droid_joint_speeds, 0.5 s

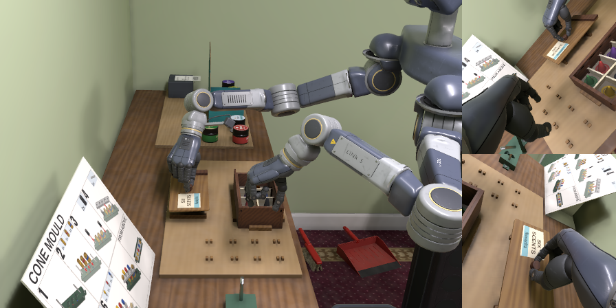R joints 11 71 -60 44 82 -70 -49, 640 -28 73, 0 0 -100, 33 94 0, 5, tips 15 32 124, 16 59 126, 6 45 63, -10 41 57, -22 41 51. L joints 65 80 -83 118 63 -70 37, 459 192 147, 0 0 -100, -96 30 0, 27, tips 15 -18 125, 15 -76 126, 6 -43 74, -10 -40 66, -21 -39 60. Torso joints 510. Base. Camera 602 1225 755, -5 -91 -42, -100 4 4

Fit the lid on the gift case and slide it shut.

[0.45, -0.06, -0.06, 0.63, 0.00, -0.19, 0.22, 1.00, 0.000, 0.000, 0.000, 0.000, 0.000, 0.000, 0.000, 0.000, 0.000, 0.000, 0.003, -0.002, -0.001, 0.002, -0.001, 0.00, 0.00, 0.00, 0.00, 0.00, 0.00, 0.00, 0.71, 0.000, 0.000, 0.000, 0.000, 0.000, 0.000, 0.000, 0.000, 0.000, 0.000, 0.000, 0.000, 0.000, 0.000, 0.000, -0.002, 0.000, 0.000, 0.000]
